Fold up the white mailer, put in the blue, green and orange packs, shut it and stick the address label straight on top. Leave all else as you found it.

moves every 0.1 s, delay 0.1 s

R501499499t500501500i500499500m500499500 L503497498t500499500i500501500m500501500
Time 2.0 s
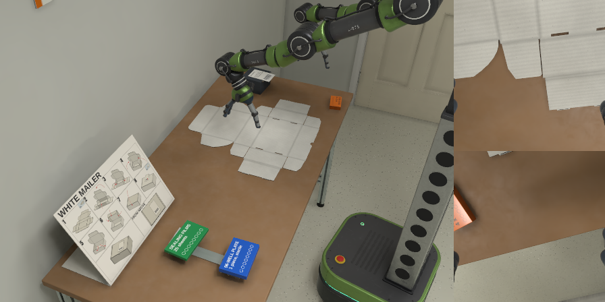C539 R597777758500600500417500556126t500425646i512574647m488574647e643692712 L511778640500600500583500444126t500575645i512426647m488426647e563679612

R494500499503504503500t500509500i500491500m500491500 L499499503502495504500t500491500i500509500m500509500
R483501501507510509500t500512500i500488500m500488500 L494501511506488509500t500488500i500512500m500512500
R472502501510516514500t500511500i500489500m500489500 L489503517510482513500t500489500i500511500m500511500
R464500502512522518500t500510499i500490499m500490499 L486502523513476516500t500489500i500511500m500511500
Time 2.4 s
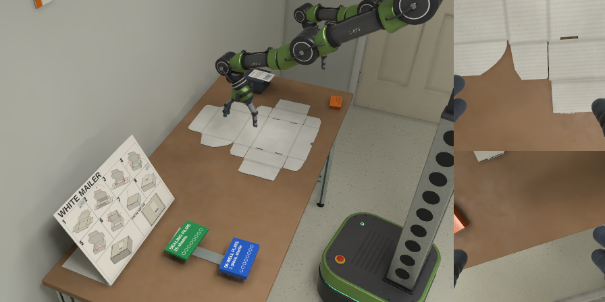C539 R592778758493600506423491563108t500437646i512562647m488562647e644694710 L509778643492600504588509453109t500564646i512438647m488438647e567686610

R458499501512526521500t500503500i500498500m500498500 L483501526516472517500t500489500i500511500m500511500
R456495499511530523500t500514501i500490501m500490501 L483497528517469517500t500489500i500511500m500511500
R456490497508531524500t500502500i500499500m500499500 L484493527519467515500t500489500i500511500m500511500
R460485494505532524500t500513500i500489500m500489500 L488488525520467512500t500489500i500511500m500511500
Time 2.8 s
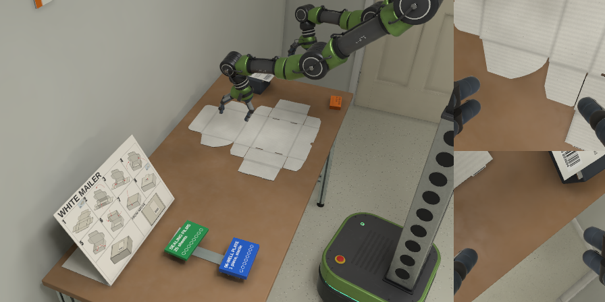C539 R577777759474594524452466581090t500447646i512554647m488554647e648700704 L502778653470594515594532488083t500551646i512451647m488451647e575696605

R464482492502532524500t500498499i500500499m500500499 L492484522520468509500t500489500i500511500m500511500
R469479490499531523500t500497499 L496480519521469506500t500489500i500511500m500511500
R472477487496530523500 L500477517521470504500t500489500i500512500m500512500
R475473484493529523500 L504474515522470502500t500492499i500506499m500506499
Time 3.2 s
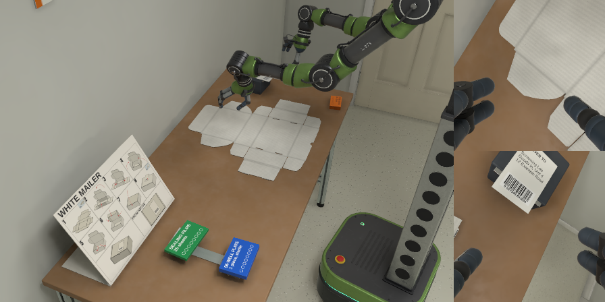C539 R565771756462585536494459591090t500446645i512553647m488553647e653706698 L499772660455587522588538530056t500537646i512464647m488464647e584704600

R477471481490530523500 L508469514524470500500t500497500i500503500m500503500
R479466476485530524500i500501500m500501500 L513463512527470497500t500492498i500506499m500506499
R481462472482530525500 L518458511529470494500t500482495i500514497m500514497
R485463472481527524500 L520459509528473493500t500495499i500504499m500504499
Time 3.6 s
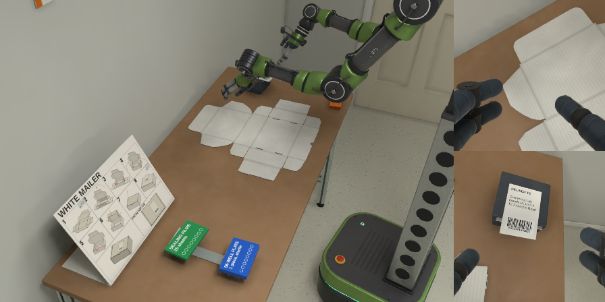C539 R558760749454580539535476591092t500445645i512554647m488554647e659711691 L502761665448581529571522567037t500526644i512472646m488472646e595712594

R489467475482523520500 L519463507524478493500t500506502i500497501m500497501
R493478483487515514500 L514475504517486495500
hold
Lt500502500
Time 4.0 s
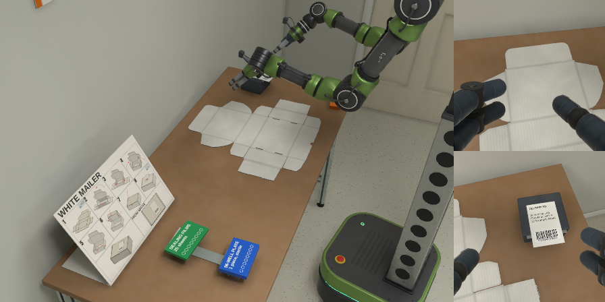C539 R554752742447577536556499583092t500445645i512554647m488554647e664714686 L507751667447577535556501583044t500532646i512470647m488470647e602716590

hold
hold
hold
R502498499
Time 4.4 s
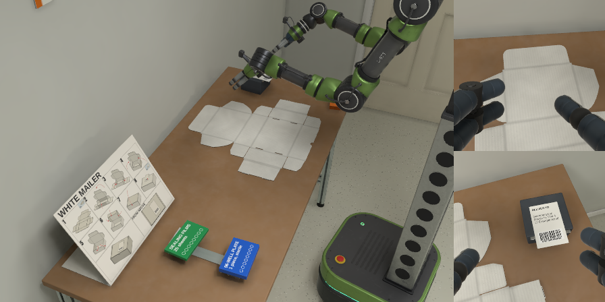C539 R554752742447577536556500583092t500445645i512554647m488554647e664714686 L507751667447577536556500583045t500532645i512470647m488470647e603716590

hold
L502498499
L502498499
hold
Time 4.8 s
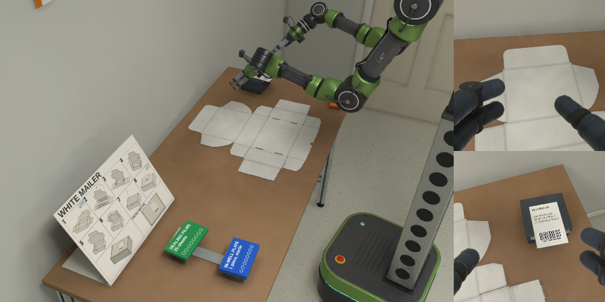C539 R554751742447577536556500583092t500445645i512554647m488554647e664714686 L508751667447577536556500583045t500532645i512470647m488470647e603716590

hold
hold
R501499499 B497500503
B485499514
B469498528
